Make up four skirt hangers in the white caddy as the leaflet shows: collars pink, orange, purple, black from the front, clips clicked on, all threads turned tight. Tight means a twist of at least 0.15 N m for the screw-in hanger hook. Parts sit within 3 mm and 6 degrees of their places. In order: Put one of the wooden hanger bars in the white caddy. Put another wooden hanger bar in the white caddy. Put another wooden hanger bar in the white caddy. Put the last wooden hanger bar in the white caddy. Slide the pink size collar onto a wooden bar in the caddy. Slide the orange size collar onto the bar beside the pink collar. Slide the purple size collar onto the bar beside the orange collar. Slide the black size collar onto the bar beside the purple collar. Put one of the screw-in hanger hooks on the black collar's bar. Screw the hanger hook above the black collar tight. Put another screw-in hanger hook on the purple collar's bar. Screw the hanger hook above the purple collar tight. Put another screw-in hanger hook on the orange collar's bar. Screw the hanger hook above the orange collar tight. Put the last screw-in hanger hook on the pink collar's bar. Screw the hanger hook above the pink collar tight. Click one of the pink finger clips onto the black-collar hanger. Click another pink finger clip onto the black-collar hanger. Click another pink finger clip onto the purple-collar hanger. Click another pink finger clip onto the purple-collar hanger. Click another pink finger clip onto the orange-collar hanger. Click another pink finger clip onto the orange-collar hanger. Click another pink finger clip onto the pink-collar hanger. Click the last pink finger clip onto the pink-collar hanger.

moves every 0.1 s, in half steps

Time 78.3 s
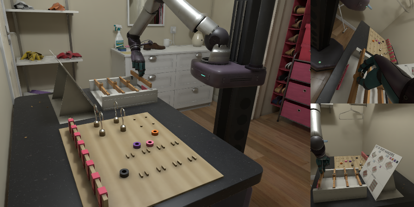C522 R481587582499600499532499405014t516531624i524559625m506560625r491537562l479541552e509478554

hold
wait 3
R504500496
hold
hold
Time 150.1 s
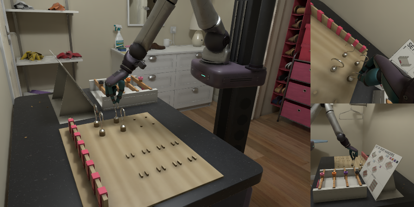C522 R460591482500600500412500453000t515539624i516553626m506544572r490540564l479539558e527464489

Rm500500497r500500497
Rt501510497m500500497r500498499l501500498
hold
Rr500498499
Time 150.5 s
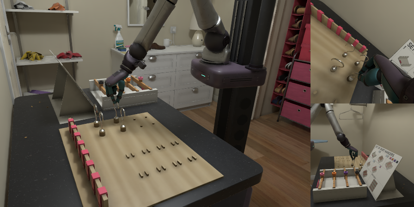C522 R460591482500600500412500453000t515539624i517552626m506544569r490539562l480539555e527464489

Rt502510497r500498500
hold
hold
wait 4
R502492502
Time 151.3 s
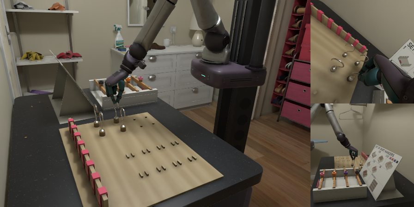C522 R460591482500600500412500453000t515539624i517552626m506544569r491537563l480539555e527464489

R502488502
R502482502
R500480502
R500476502
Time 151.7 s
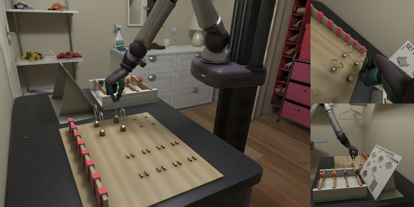C522 R460589482500600500412500453000t515539624i517552626m506544569r491537563l480539555e528463491

R500474502
R502468502
R500462506
R493454524500496500500
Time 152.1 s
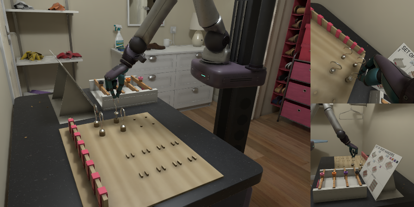C522 R460584482500600500412500453000t515539624i517552626m506544569r491537563l480539555e531459495

R482448547500488500500
R466444580500474500500
R454444609500460500500
R447448627500448500500
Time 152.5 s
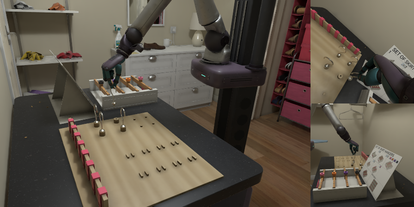C522 R455575492499600500418499442000t515540624i517552625m506544569r491537563l480539555e531456505

R447450637500438498500
R445452639500430498500
R446454643500426498500
R446456643500424500500e416562573
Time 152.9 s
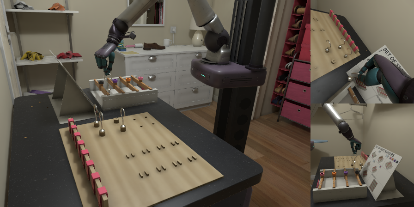C522 R445567515499600500446500416000t515540624i517552625m506544569r491537563l480539555e520460516

R447458641500426500500e416572577
R447462639500432500500e416584585
R447468637500438498500e421594592
R449480627500450498500e431600592
